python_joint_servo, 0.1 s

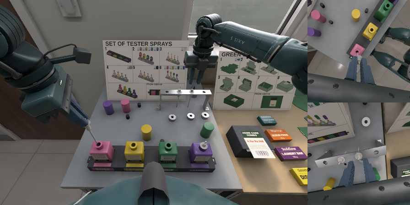R joints 92 26 -87 65 -90 94 39, 582 -174 172, 0 0 -100, 0 -100 0, 23. L joints 118 63 -97 135 -69 81 2, 317 175 246, 7 -20 -98, -94 -34 0, 10. Torso joints 375. Base. Head 0 45. Camera 111 0 506, 71 0 -70, 0 -100 0
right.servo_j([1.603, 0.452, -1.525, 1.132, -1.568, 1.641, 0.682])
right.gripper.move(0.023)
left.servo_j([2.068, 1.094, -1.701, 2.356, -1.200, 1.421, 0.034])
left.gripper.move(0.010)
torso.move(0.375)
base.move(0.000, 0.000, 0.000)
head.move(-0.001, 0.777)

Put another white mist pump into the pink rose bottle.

right.servo_j([1.583, 0.453, -1.531, 1.138, -1.577, 1.621, 0.686])
right.gripper.move(0.020)
left.servo_j([2.057, 1.092, -1.708, 2.355, -1.213, 1.415, 0.033])
left.gripper.move(0.007)
